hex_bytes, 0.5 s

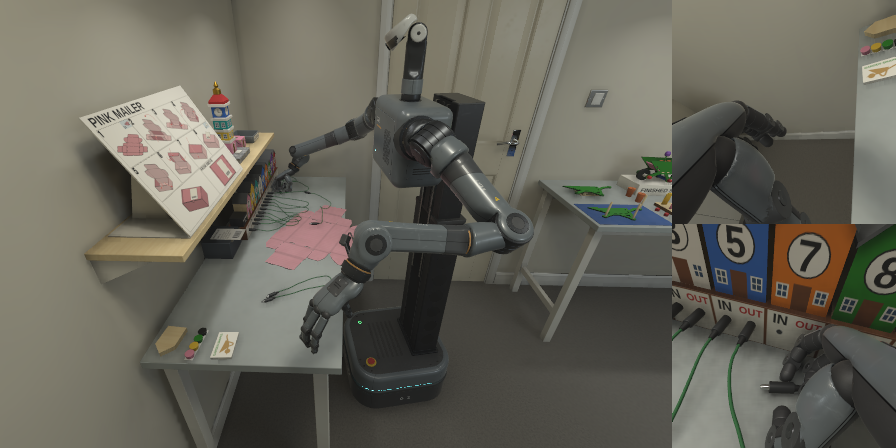R -285 742 1573, 2 88 -47, -99 7 9, 14, tips 17 25 107, 26 68 109, 6 44 74, -13 40 66. L -18 569 514, 0 100 0, 80 0 59, 96, tips 17 13 122, 29 -106 123, 6 -107 125, -18 -107 121. Base. Camera 743, 0 51 86, 100 0 0

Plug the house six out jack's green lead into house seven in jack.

7E280F82F86580B764D9F8008008008008008008008008008037FD80F8008008008008008000008008008008008008008008008008008008008008007FD
